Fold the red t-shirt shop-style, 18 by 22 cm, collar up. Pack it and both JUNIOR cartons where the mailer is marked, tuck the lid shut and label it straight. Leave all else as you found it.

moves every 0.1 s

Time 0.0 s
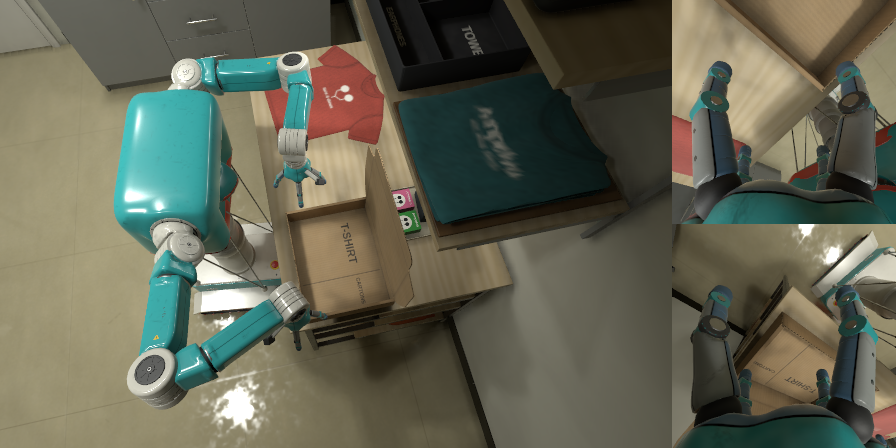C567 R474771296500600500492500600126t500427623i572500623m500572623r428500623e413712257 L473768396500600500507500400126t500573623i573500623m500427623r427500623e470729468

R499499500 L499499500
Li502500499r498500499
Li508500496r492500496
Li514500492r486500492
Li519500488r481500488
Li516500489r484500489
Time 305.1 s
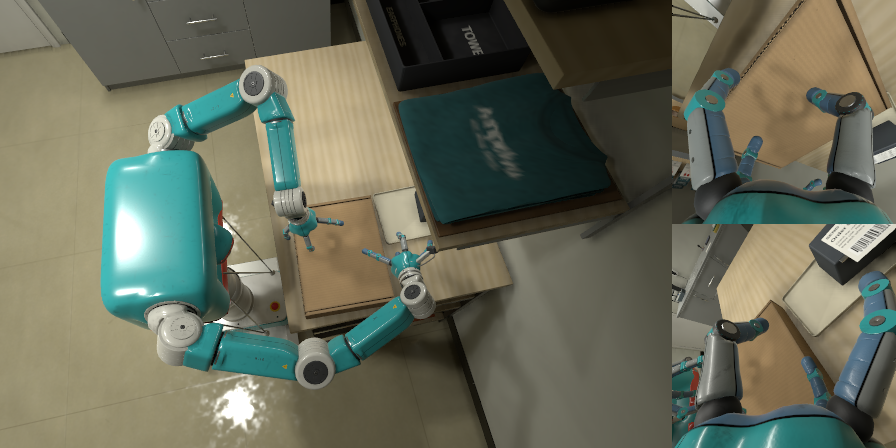C567 R545766347492550586505587450057t500469623i589500612m500540623r400500605e486753266 L481773358516599502484500599075t500540623i565500623m500452623r402500606e456696424

R498498498i504500498 L498499502500499500500 B501500504
R498498498i505500497 L498498503 B501500507
R498499497 L499498503500499500500 B501500510
R497498495500501500500i504500497 L498498503 B501500511
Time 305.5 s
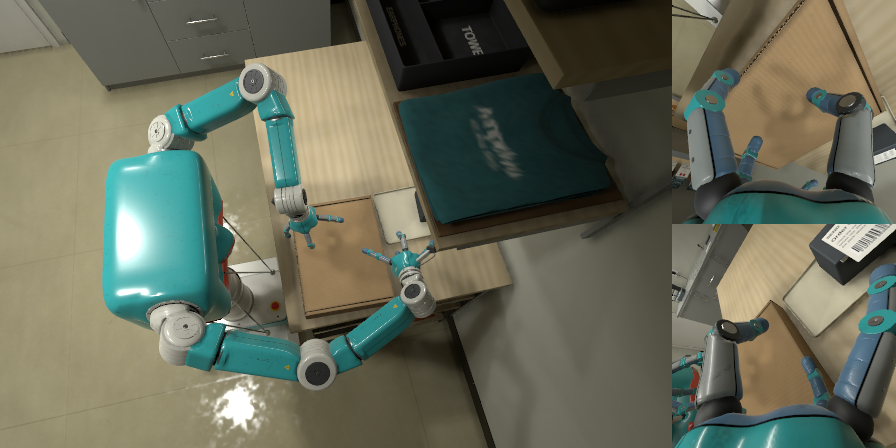C567 R545766348491550586505587450057t500469623i595500609m500540623r400500605e488754266 L481773360516599503481500598075t500540623i565500623m500452623r402500606e455695425

R497498493i503500497 L498499503500499500500 B501501512
R498498490500502500500 L499499503 B502501513
R497498489500502500500 L499499502 B502502514
R497498487500503500500 L499499502 B502503515
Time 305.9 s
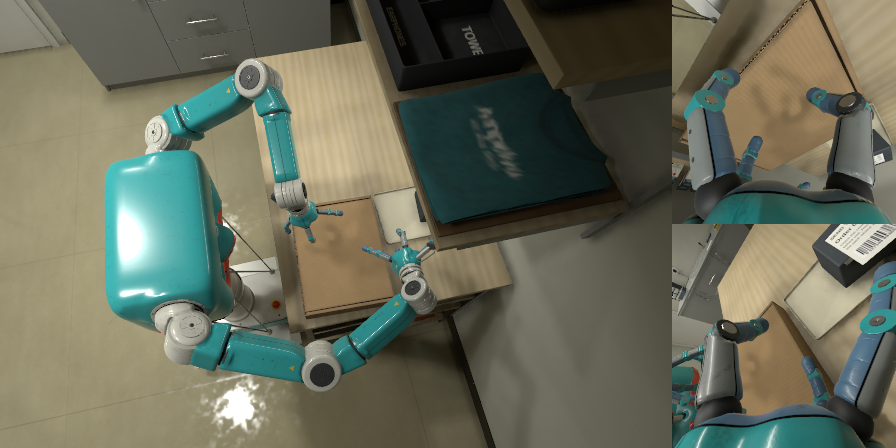C567 R545766350490550586506586450057t500469623i596500608m500540623r400500605e490755265 L481773365516599504477500597075t500540623i565500623m500452623r402500606e452695429

R496498485500503500500 L498498502501499500500 B502503516
R497498484500503500500 L498498503 B502504516
R496499483500503500500 L498499502 B503505517
R496499482500503500500 L498499503 B503506518
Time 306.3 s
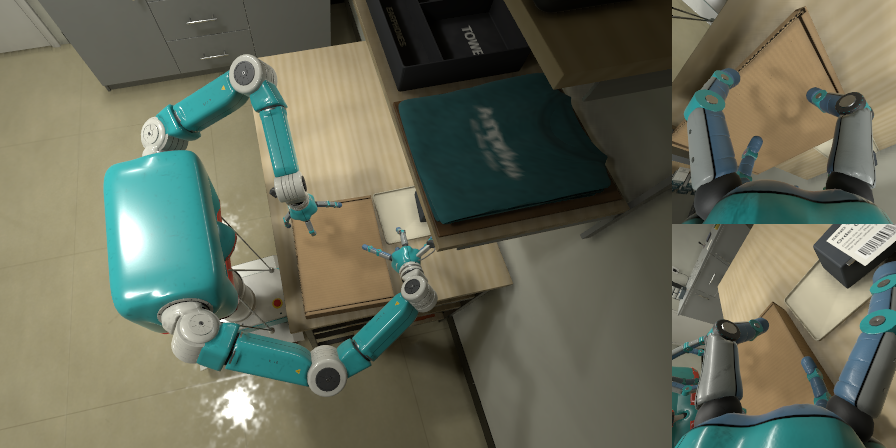C567 R545766351490550586506586450057t500469623i596500608m500540623r400500605e494756262 L481773370516599505470499596075t500540623i565500623m500452623r402500606e448695432

R496499481500503500500 L499499503 B503507518
R495498479501504500500 L498498502 B503507520
R495498479501504500500 L498498503500499500500 B503508521
R496499478500504500500 L498499503 B503509522
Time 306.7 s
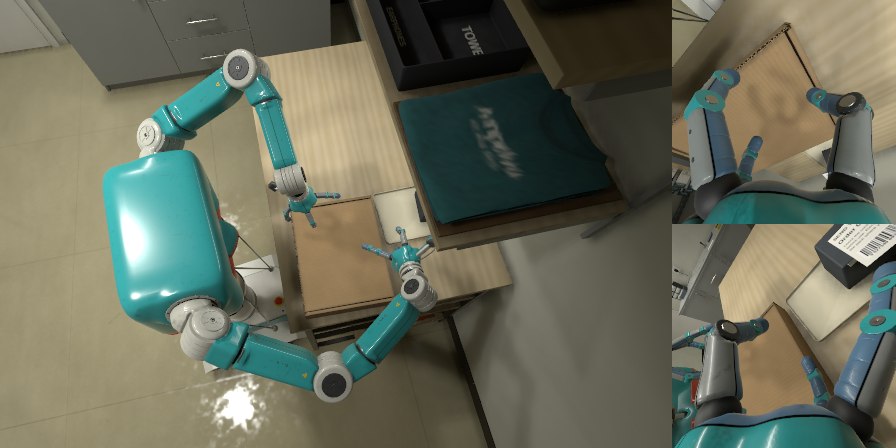C567 R544766351489550586506587451057t500469623i596500608m500540623r400500605e497758259 L480773377515599506464500593075t500540623i565500623m500452623r402500606e444695436

R496498478500504500500 L498499503 B504510523
R496498477500504500500 L498499503 B504511523
R496499476500504500500 L498499503 B504512522
R495499474500505500500e488504475 B505513524
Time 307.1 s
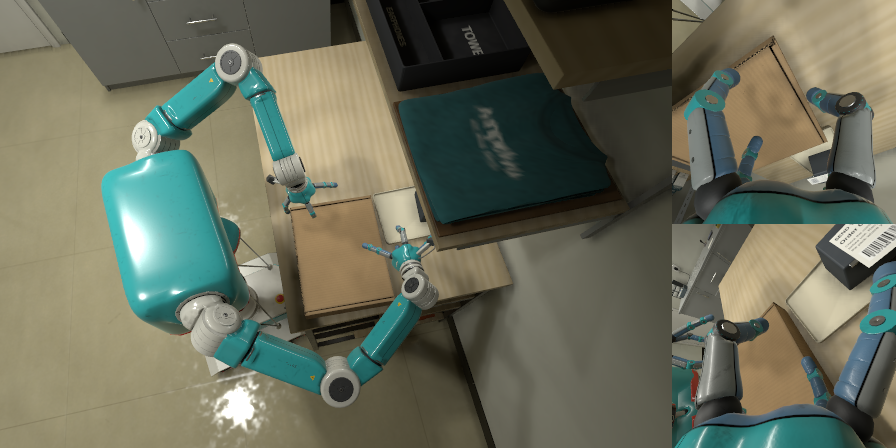C567 R545766352488550586507587451057t500469623i596500608m500540623r400500605e501758256 L478773384514599507457499590075t500540623i565500623m500452623r402500606e438695441

R494498475500505500500 L498498502 B505514523
R496499474500505500500 B505515521
R495498473500505500500 L498498501 B505516524
R494498475500504500500 L497498502500499499500 B506517524
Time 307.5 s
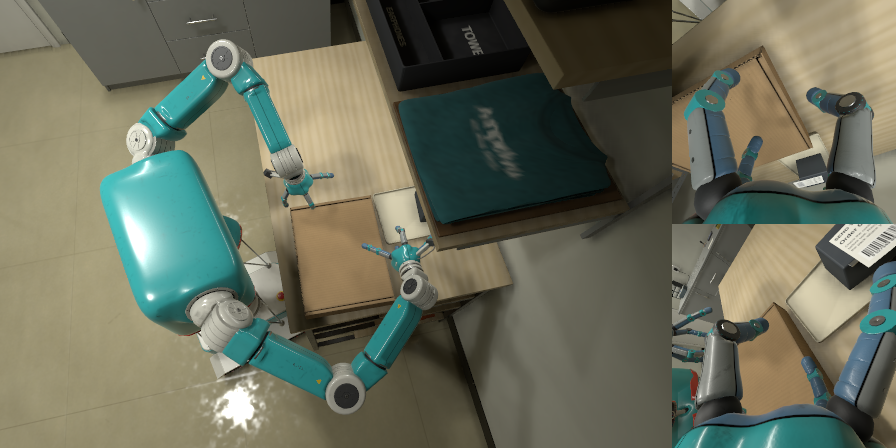C567 R544766351489550586506587450057t500469623i596500608m500540623r400500605e504758252 L477773391514599508451499587075t500540623i565500623m500452623r402500606e432695445

R495498476500504500500 L497499503 B507518524
R496499476500504500500 L498499502500500500500 B507519522
R496499474500505500500 L499499500 B507520520
R495498473500505500500 B507521521
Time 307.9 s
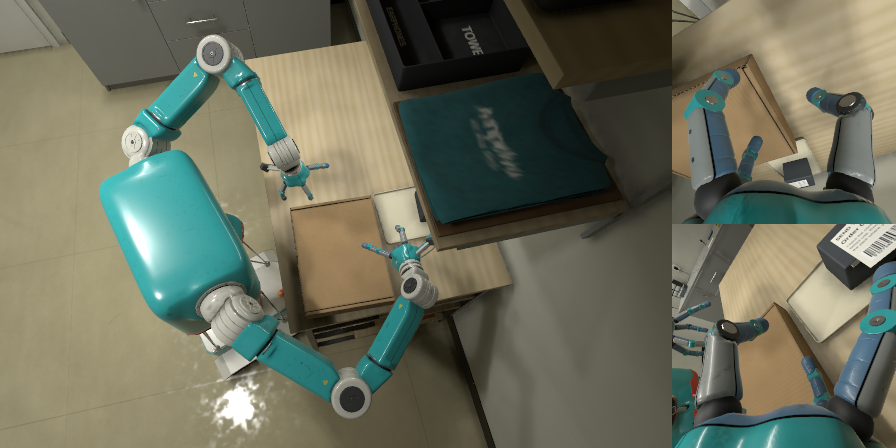C567 R544766352489550586507587451057t500469623i596500608m500540623r400500605e508756250 L474773398514599509444500583075t500540623i565500623m500452623r402500606e425695448

R495498475500504500500 L498499500 B507522519
R496499477500504500500 L499499501500501500500 B507523519
R496499478500504500500 B506523518
R496498478500504500500 B506524515
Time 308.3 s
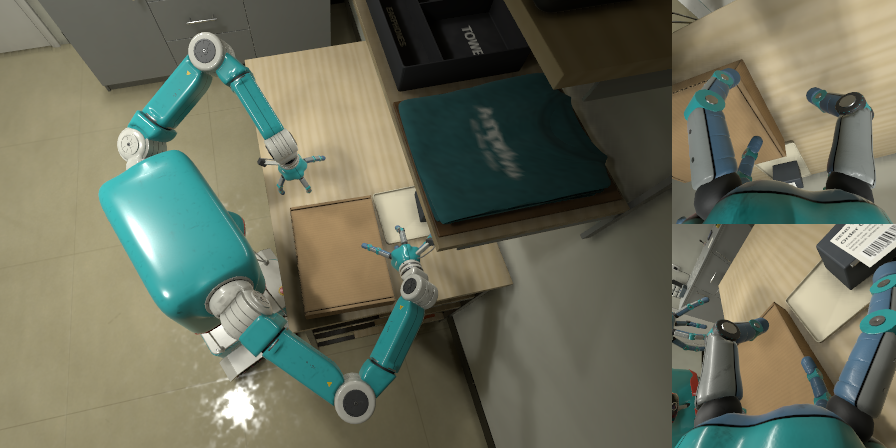C567 R544766351489550586506586450057t500469623i596500608m500540623r400500605e509753246 L472773403513599510440500580075t500540623i565500623m500452623r402500606e421695450

R495498478500504500500 B506525518
R496499482500503500500 L499499501 B506525515
R497499482500503500500 L500499500500501500500 B506526513
R497498481500503500500 B505527512
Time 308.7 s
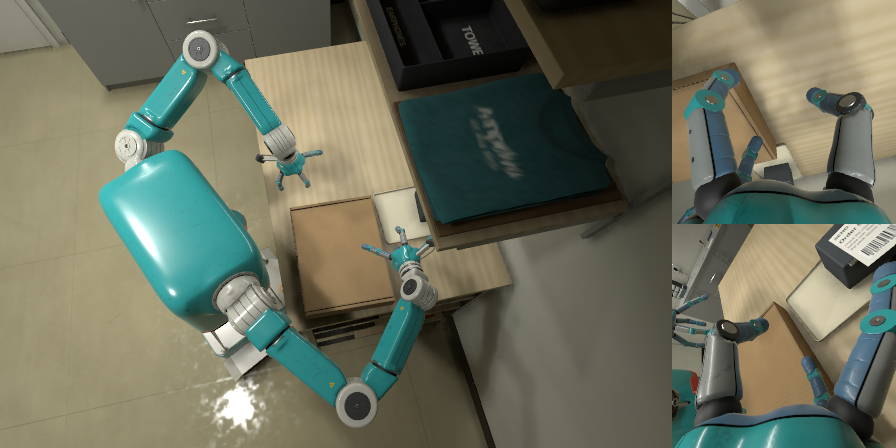C567 R545766351489550586506586450057t500469623i596500608m500540623r400500605e510750245 L471773408512599511436500577075t500540623i565500623m500452623r402500606e416695452

R496498483500503500500 B505527510
R497498486500503500500 B505528512
R498499490500502500500 B504528509
R498499489500502500500 L500499499500501500500 B503529507
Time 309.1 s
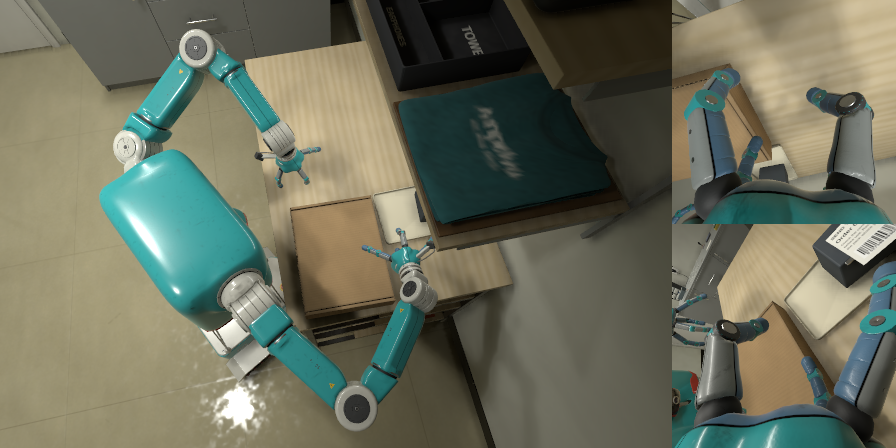C567 R545766349491550586505586450057t500469623i596500608m500540623r400500605e510748243 L470773410512599511434500575075t500540623i565500623m500452623r402500606e415695453

R497498489 L499498497 B503529508
R498498494500501500500 L499499499 B504529509
R499499497
R499499495500501500500 L501499499 B502530500
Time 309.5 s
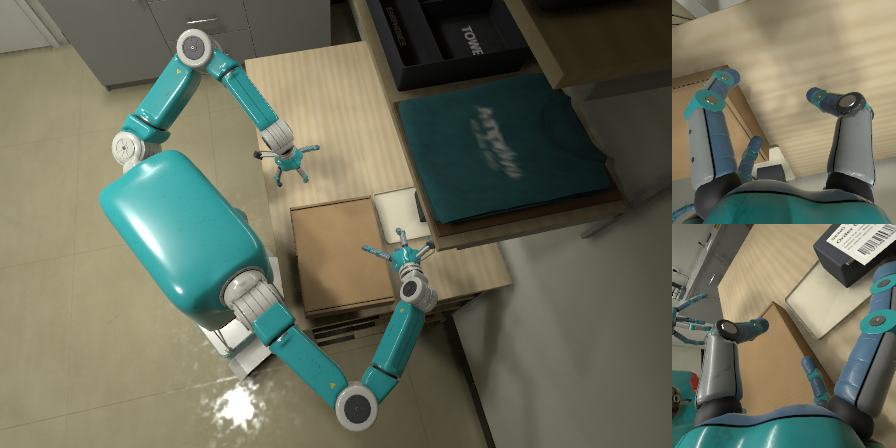C567 R545766350490550586506586450057t500469623i596500608m500540623r400500605e510747243 L469773412512599511433500574075t500540623i565500623m500452623r402500606e413695453

R498499491 L501498496500501500500
R498498493501501500500 L500498496
R500499500 L500499500
hold
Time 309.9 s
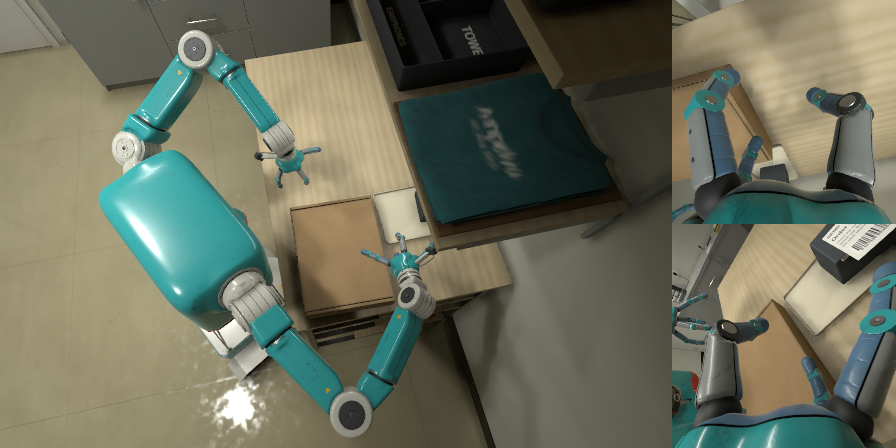C567 R544766346492550586505587451057t500469623i596500608m500540623r400500605e508747241 L470773410512599511434500576075t500540623i565500623m500452623r402500606e414695453

R499499501
R499498499
R499498499
Re499495498
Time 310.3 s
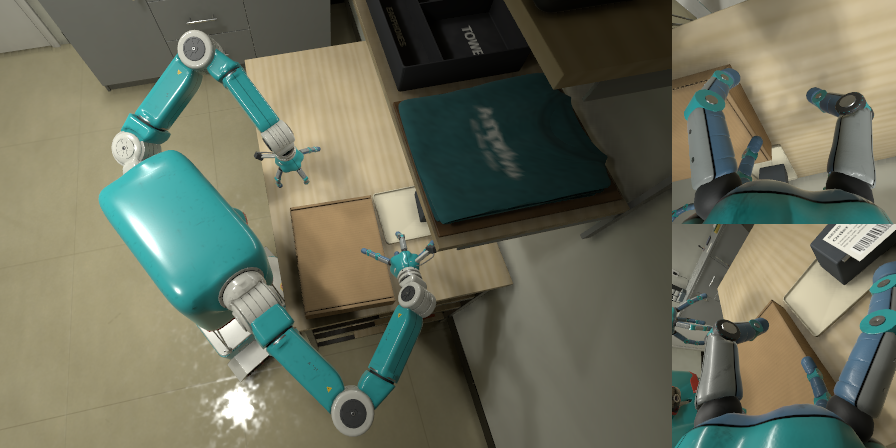C567 R544766347492550586505587451057t500469623i596500608m500540623r400500605e508747241 L470773410512599511434500575075t500540623i565500623m500452623r402500606e414695453

R499499499
R499498499 Le498503500 B500500500
R501499500
R504499500501500500500
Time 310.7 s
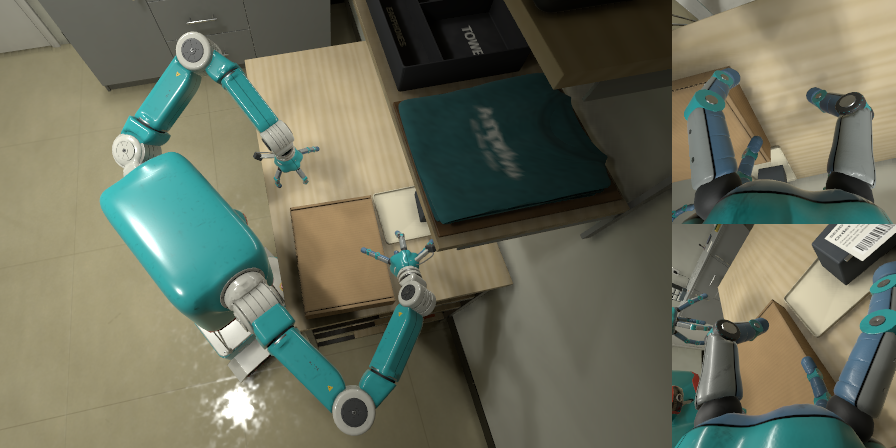C567 R544766348491550586505587451057t500469623i596500608m500540623r400500605e509747242 L469773411512599511433500575075t500540623i565500623m500452623r402500606e412696452

R511500499 L501497498
R516504499502500500500 L501500498500501500500
R522505501503500500500
R526507504504500500500
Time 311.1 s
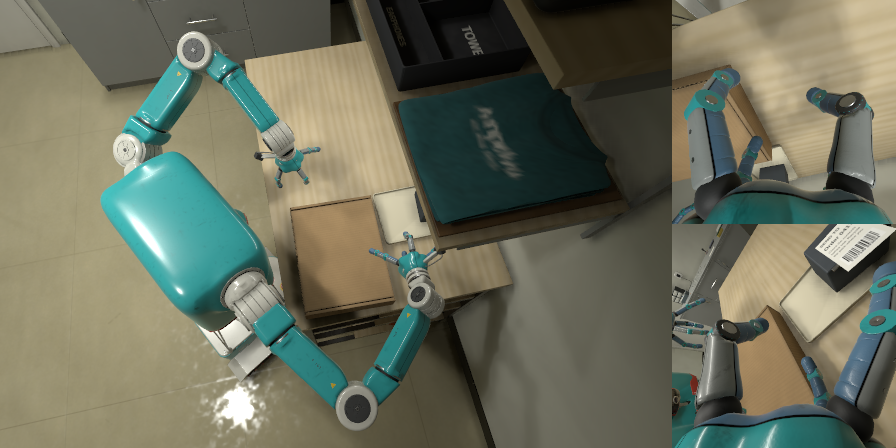C567 R551768348491547588505588453057t500469623i596500608m500540623r400500605e511751244 L470773410512599511434500575075t500540623i565500623m500452623r402500606e413696452

R529508507504500500500
R529509508504500501500
R528510508504500501500 L499498501
R527510508504500500500 L499498501500499500500
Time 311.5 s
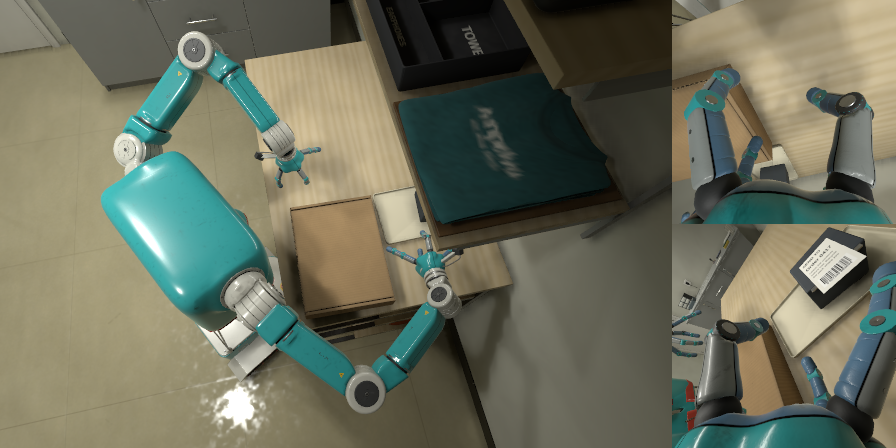C567 R564772351491541591504591459057t500469623i596500608m500540623r400500605e516760253 L470773410512599511435500576075t500540623i565500623m500452623r402500606e413696453

R527511508504500500500
R526512508504500500500 L499499500
R525512509505500500500
R525513510505500500500
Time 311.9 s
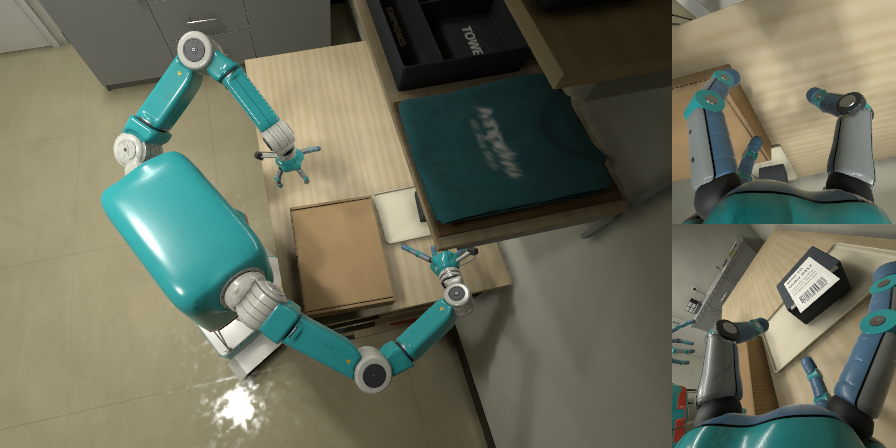C567 R576778355490535593504594465057t500469623i596500608m500540623r400500605e521766265 L470773410512599511434500575075t500540623i565500623m500452623r402500606e413696453

R524514511506501500500
R522515513506501500500
R519514512505500500500
R515511511504500500500
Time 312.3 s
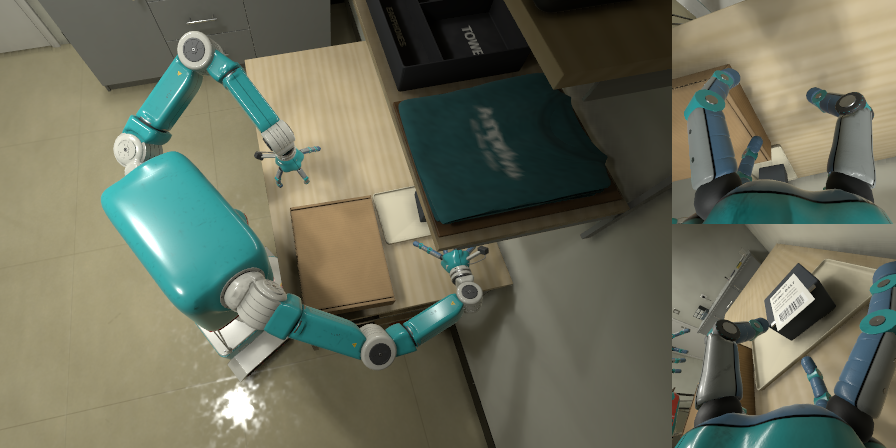C567 R586784360490527596503596473057t500469623i596500608m500540623r400500605e525771279 L470773410512599511434500575075t500540623i565500623m500452623r402500606e413696453

R509507508
R505503504501501500500
R502501501
hold
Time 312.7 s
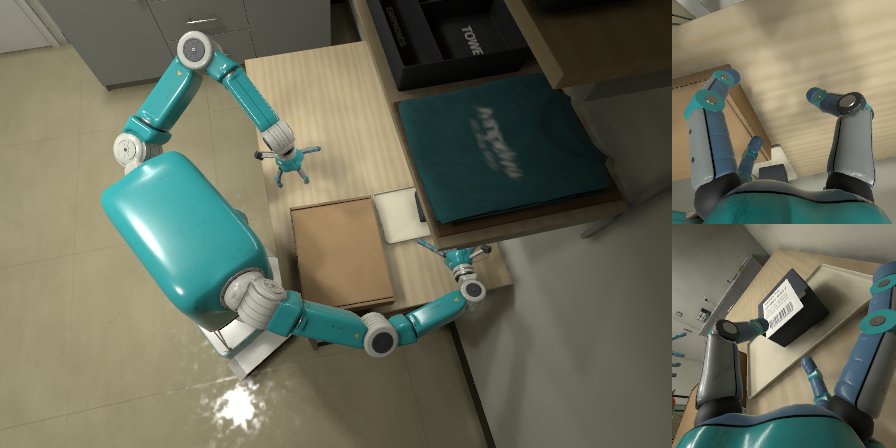C567 R589787363490524596503597476057t500469623i596500608m500540623r400500605e526771285 L470773410512599511434500575075t500540623i565500623m500452623r402500606e413696453

R500498500500500500500
hold
hold
Rt500506500m500495500
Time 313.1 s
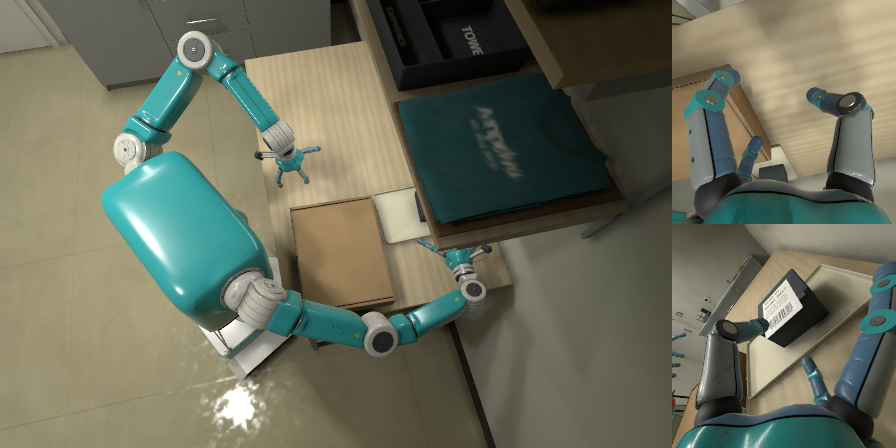C567 R589787363490524596503597476057t500469623i596500608m500540623r400500605e526771285 L470773410512599511434500575075t500540623i565500623m500452623r402500606e413696453

Rt500511500m500493501
hold
Rm500493501
Rm500492500
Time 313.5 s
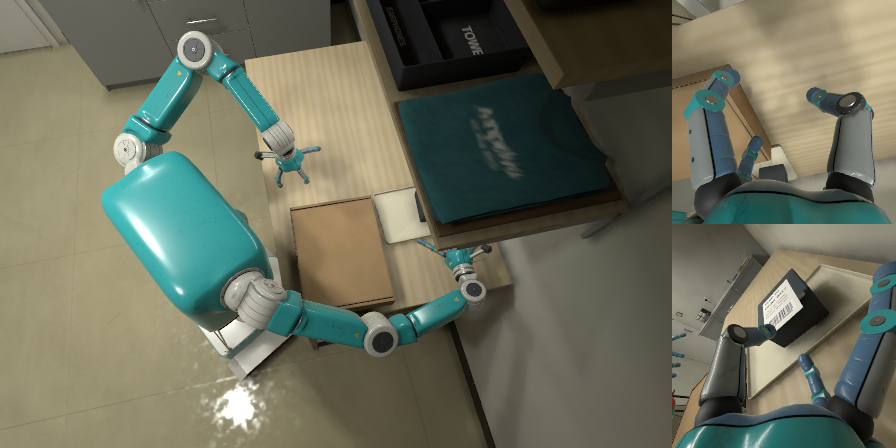C567 R589787363490524596503597476041t500479623i596500608m500534624r400500605e526771285 L470773410512599511434500575075t500540623i565500623m500452623r402500606e413696453

Rm500491500
Rm500491499
Rm500491499
hold
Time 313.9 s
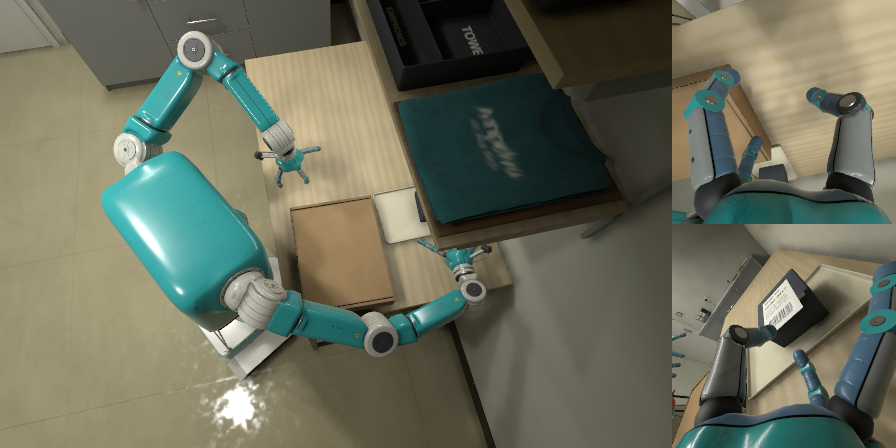C567 R589787363490524596503597476031t500480623i596500608m500525624r400500605e526771285 L470773410512599511434500575075t500540623i565500623m500452623r402500606e413696453

hold
hold
hold
R499499501501500500500
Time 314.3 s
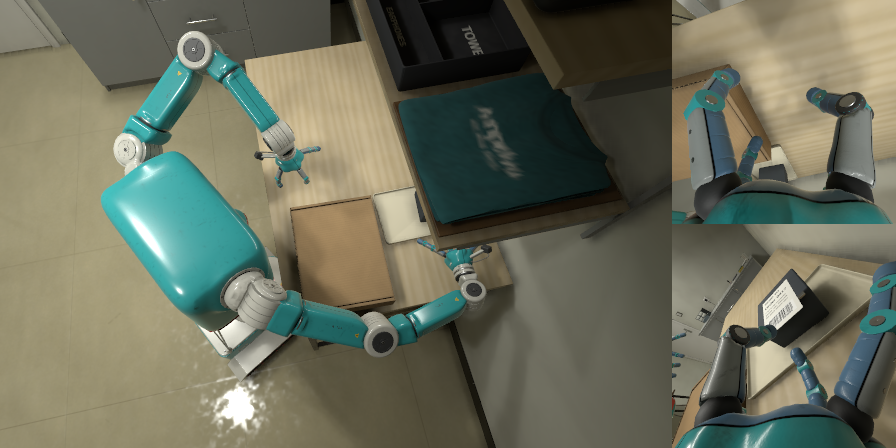C567 R589787363490524596503597476026t500480623i596500608m500520623r400500605e526771285 L470773410512599511434500575075t500540623i565500623m500452623r402500606e413696453

R499501503
R499502508501500500500
R498503512502500500500
R498502513502500500500
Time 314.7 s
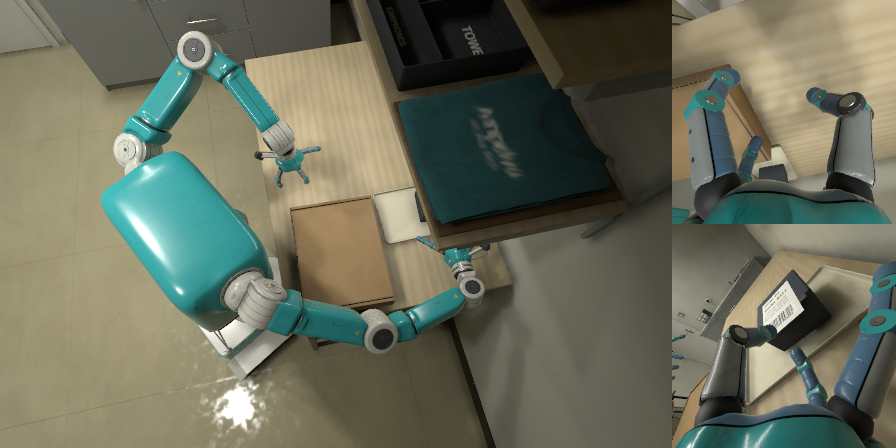C567 R589788366490522597503597478026t500480623i596500608m500520623r400500605e526772288 L470773410512599511434500575075t500540623i565500623m500452623r402500606e413696453

R498501512502500501500
R498501513
R498500513501500500500
R498499513
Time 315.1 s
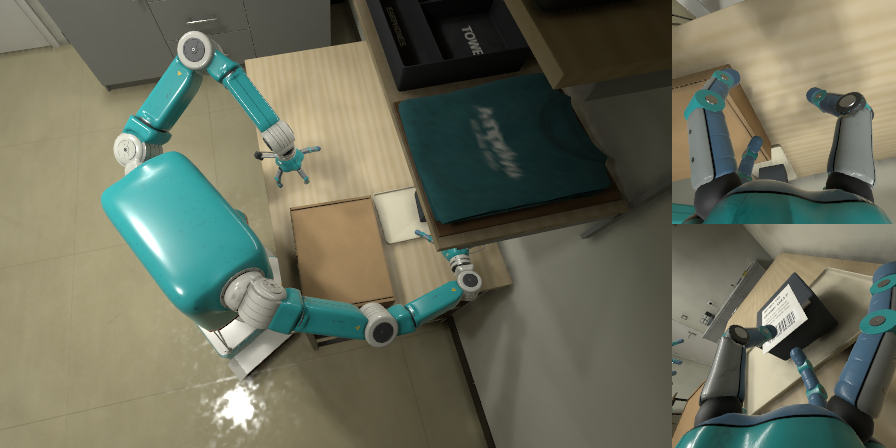C567 R588789371490520597502598480026t500480623i596500608m500520623r400500605e527773292 L470773410512599511434500575075t500540623i565500623m500452623r402500606e413696453

R497499513501500500500
R498499510
R499499506
hold
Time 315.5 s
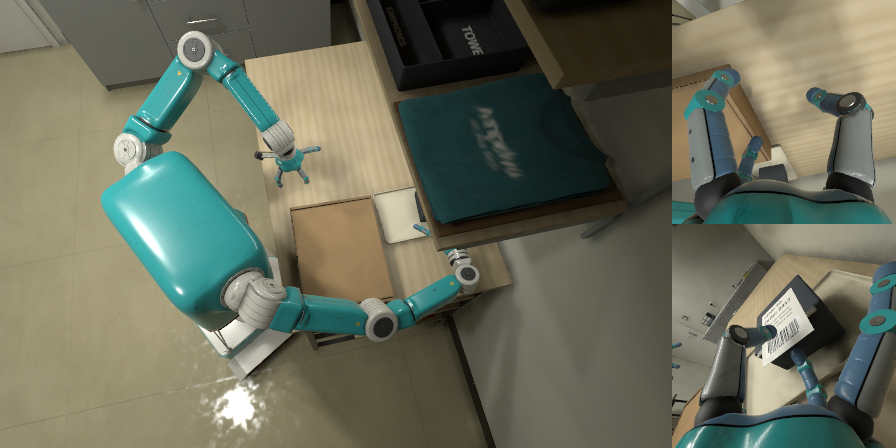C567 R588789377490519598502598481026t500480623i596500608m500520623r400500605e527773295 L470773410512599511434500575075t500540623i565500623m500452623r402500606e413696453

hold
hold
R499499501
R498499503
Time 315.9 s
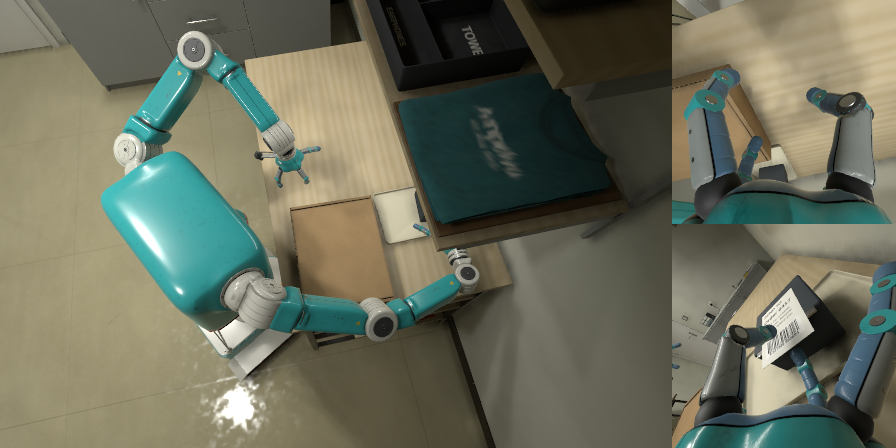C567 R587789377490519598502598481026t500480623i596500608m500520623r400500605e527773295 L470773410512599511434500575075t500540623i565500623m500452623r402500606e413696453

R497499505
R497500504
hold
hold
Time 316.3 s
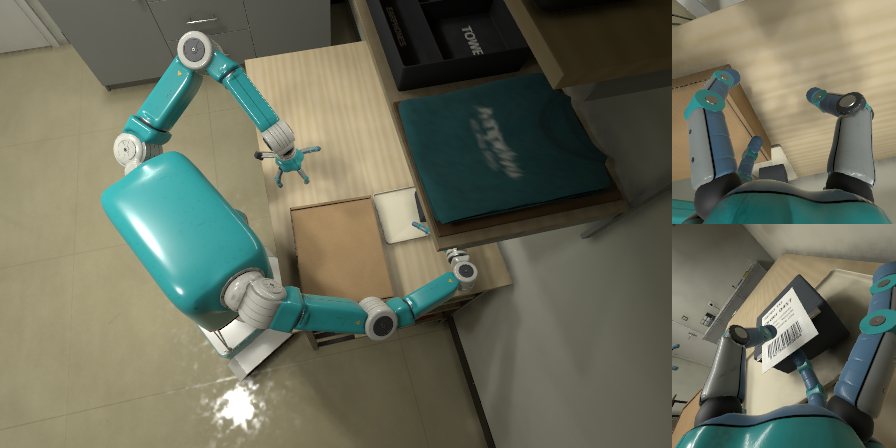C567 R587790379490519598502598481026t500480623i596500608m500520623r400500605e526774296 L470773410512599511434500575075t500540623i565500623m500452623r402500606e413696453

hold
Rt500505500i501500500m500495500r504500503
hold
Rt500505500m500495500r503500503
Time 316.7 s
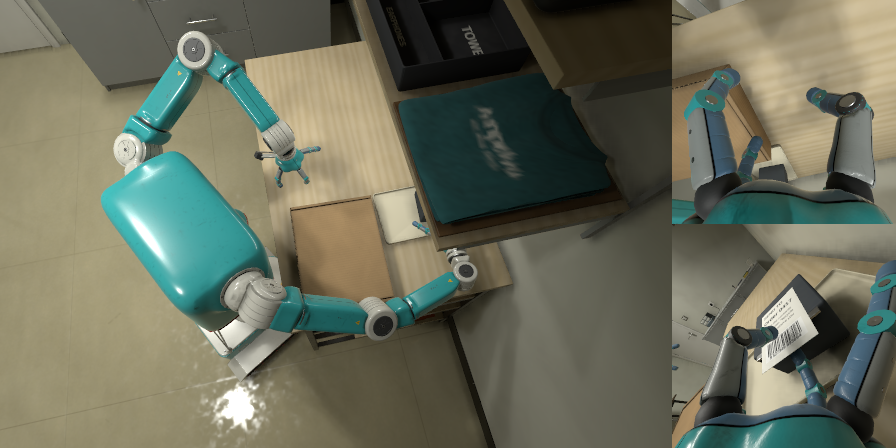C567 R587790379490519598502598481020t500483623i597500607m500517623r403500608e527774296 L470773410512599511434500575075t500540623i565500623m500452623r402500606e413696453

Rt500505500m500495500
Rt500505500m500495500
Rt500505500m500495500
Rt500505500m500494500
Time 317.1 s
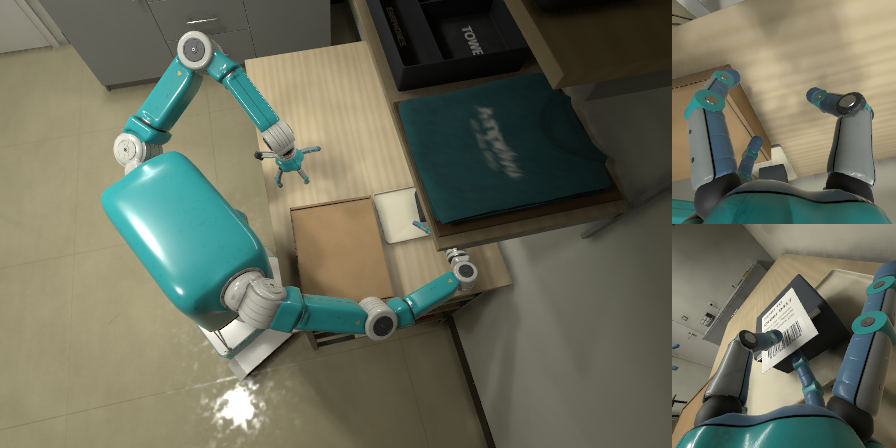C567 R587790379490519598502598481010t500489623i597500608m500512623r403500608e527774296 L470773410512599511434500575075t500540623i565500623m500452623r402500606e413696453

Rt500505500m500494500
Rt500505500m500494500
Rt500505500m500494500
Rt500502498m500496497
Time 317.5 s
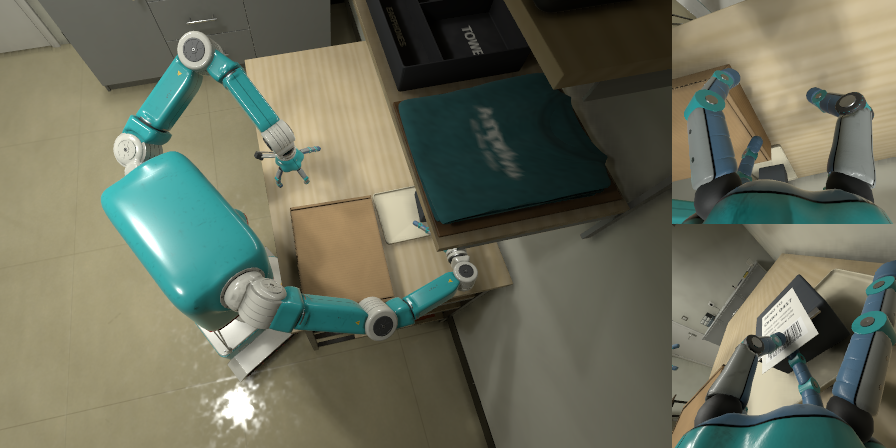C567 R587790379490519598502598481000t500494624i597500608m500506624r404500609e527774296 L470773410512599511434500575075t500540623i565500623m500452623r402500606e413696453

Rt500506495i498500502m500491493r502500501
Rt500511492i495500504m500484488r504500504
Rt500513492i495500505m500481487r505500504
Rt500512493i495500504m500482488r505500504
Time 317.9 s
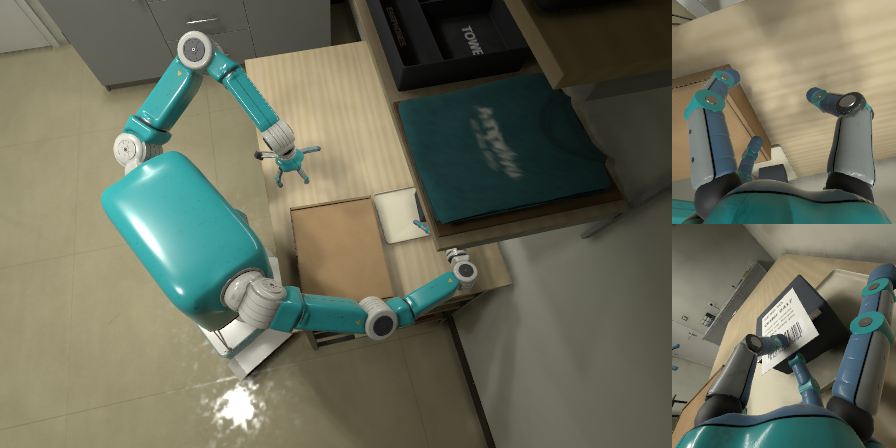C567 R587790379490519598502598481000t500495622i593500611m500505622r407500611e527774296 L470773410512599511434500575075t500540623i565500623m500452623r402500606e413696453

R500498498i495500504r505500504
R500497497i493500505r505500504
R500496495m500484489r506500504
R500494492r506500504
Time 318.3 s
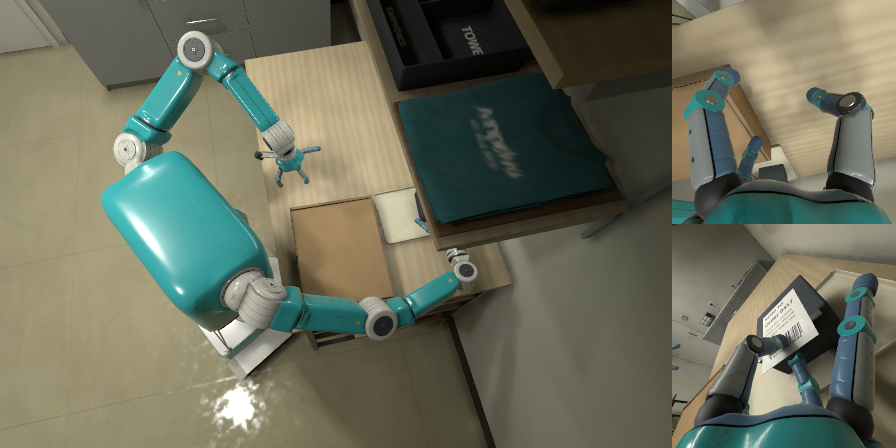C567 R587789379489519598502598481000t500496622i584500618m500505622r412500616e527774296 L470773411512599511434500575075t500540623i565500623m500452623r402500606e413696453

R501492489m500483488r505500504
R501491487i502500499m500481487r506500503
R501490488
R500492491r502500501
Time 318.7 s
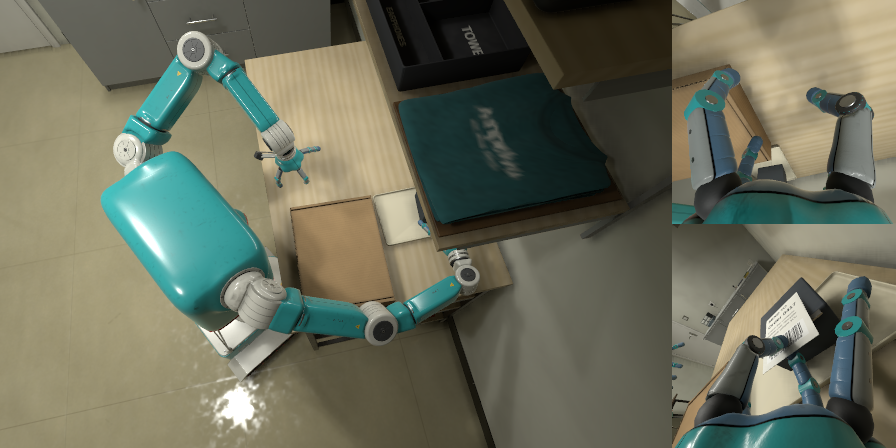C567 R587787375490520598502598481000t500497621i583500619m500505623r420500620e527773292 L470773410512599511434500575075t500540623i565500623m500452623r402500606e413696453

R500494494r503500502
R500495495r504500502
Rr503500501
R499497498
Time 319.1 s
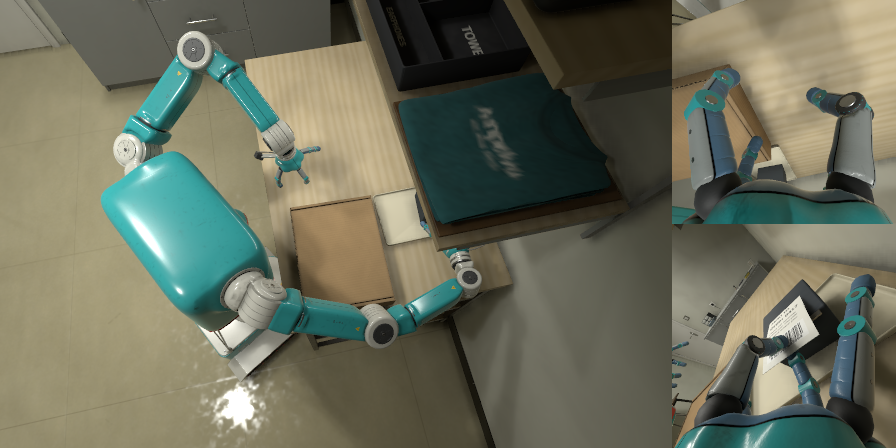C567 R587785373490519598502598481000t500497621i585500618m500505623r423500622e527772291 L470773410512599511434500575075t500540623i565500623m500452623r402500606e413696453

Rr501500500
hold
hold
R499496500
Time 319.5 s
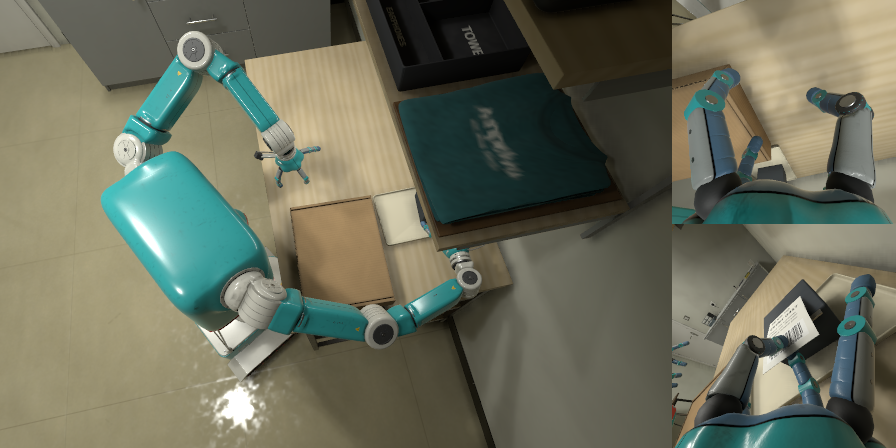C567 R587785372490519598502598481000t500497621i585500618m500505623r424500621e527772290 L470773410512599511434500575075t500540623i565500623m500452623r402500606e413696453

R500491499
R500485498
R499481497
R499479497
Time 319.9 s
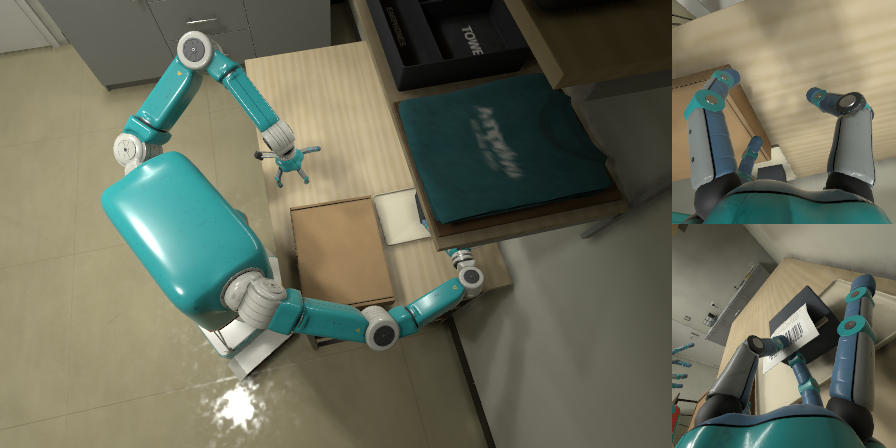C567 R587780372490519598502598481000t500497621i585500618m500505623r424500621e527771289 L470773410512599511434500575075t500540623i565500623m500452623r402500606e413696453

R500479497
R500478497499500500500
R500480497
R499484497
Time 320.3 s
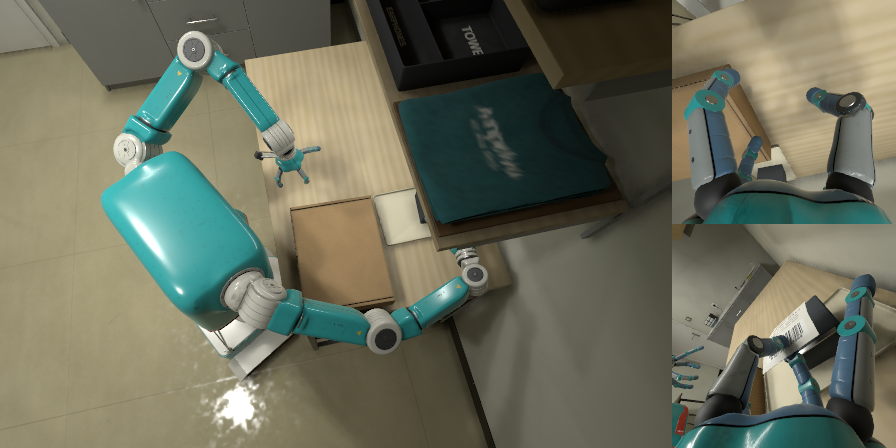C567 R588772371490521597502598479000t500497621i585500618m500505623r424500621e528767286 L470773410512599511434500575075t500540623i565500623m500452623r402500606e413696453

R499489498
R500493499
Rt500509494m500480486
hold
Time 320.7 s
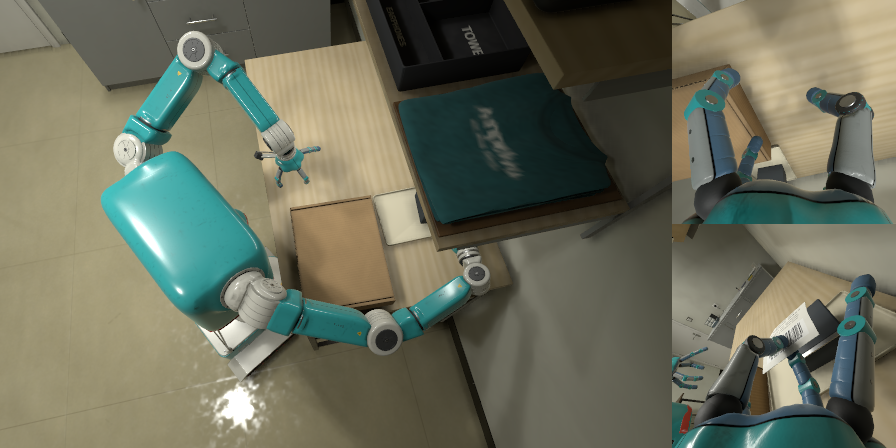C567 R588769370490521597502598480000t500497621i585500618m500505623r424500621e529766286 L470773410512599511434500575075t500540623i565500623m500452623r402500606e413696453

hold
Le501507504
Le504522511
Le504530515
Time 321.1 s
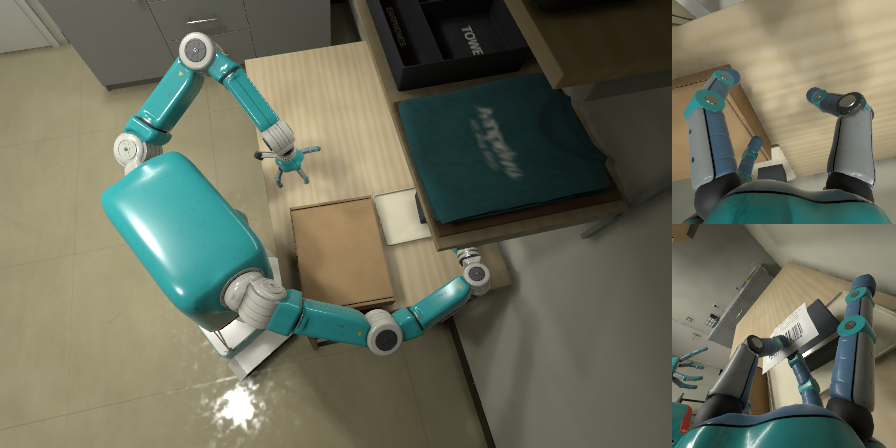C567 R588769370490520597502598480000t500497621i585500618m500505622r424500621e529766286 L470773410512599511434500575075t500540623i565500623m500452623r402500606e414700455

Le505533514
Le505534512
Le505535510
Le506537507
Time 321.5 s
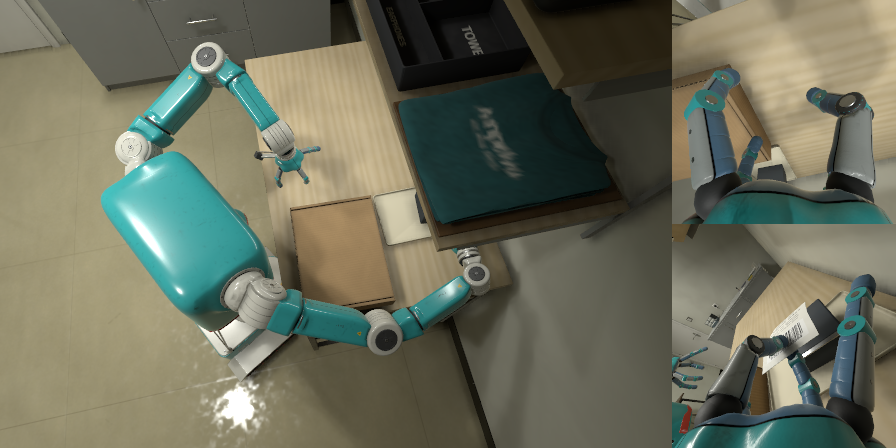C567 R588769370490520597502598480000t500497621i585500618m500505622r424500621e529766286 L469773410512599510434500575075t500540623i565500623m500452623r402500606e416715460

R498498498 L501498499501500499500e505525503
R495498497 L502499498
R491497494499500499500 L505498496501501498500
R487497492 L508498495501502498500
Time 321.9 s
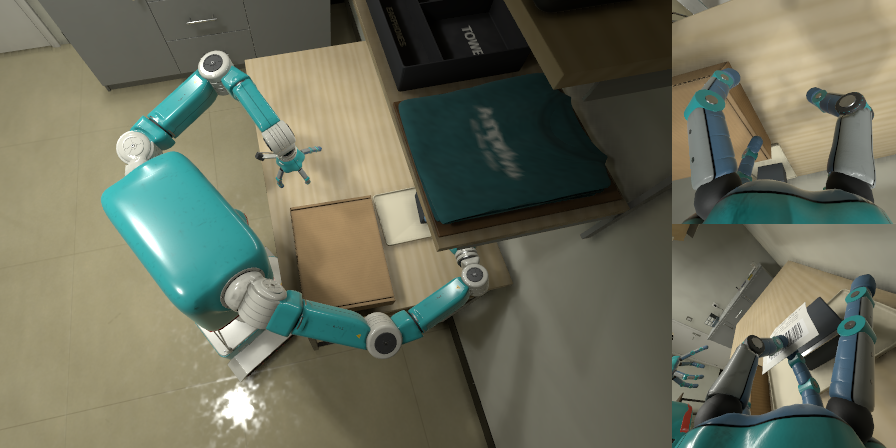C567 R586769370490521597502598479000t500497621i585500618m500505622r424500621e528766283 L470773410513599511434500575075t500540623i565500623m500452623r402500606e418721461

R481496489499500500500 L511497493502503497500
R477496486498500500500 L514497491503504496500
R472496483 L518497489503505495500
R468496482498499500500 L520497487503505494500
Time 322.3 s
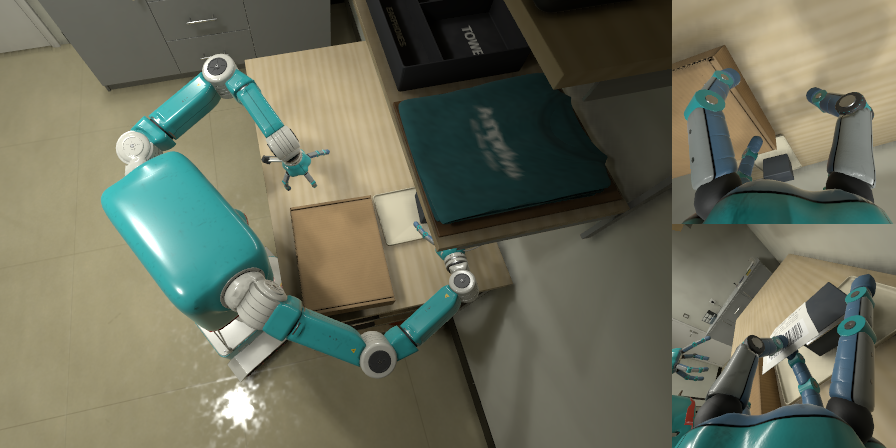C567 R576768364490524597503597476000t500497622i585500618m500505622r424500621e523767270 L477772406519597514439501579075t500540623i565500623m500452623r402500606e422721456

R466497482497499500500 L521497487503505493500
R465496482 L521497487504505493500
R464497483498500500500 L521497488504506494500
R465498484497499500500 L522496487503506494500
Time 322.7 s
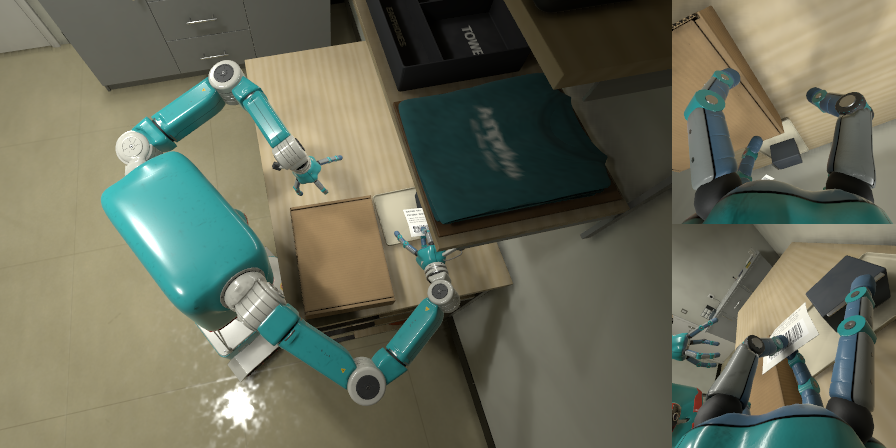C567 R563767357490527596503596473000t500497622i585500618m500505622r424500621e516765255 L486771401528594517445502583075t500540623i565500623m500452623r402500606e427720450

R465499485 L522496487503505494500
R465499485498498500500 L522497488503505494500
R465500485498498499500 L521497488504506494500
R464501486498498499500 L521497487504505493500
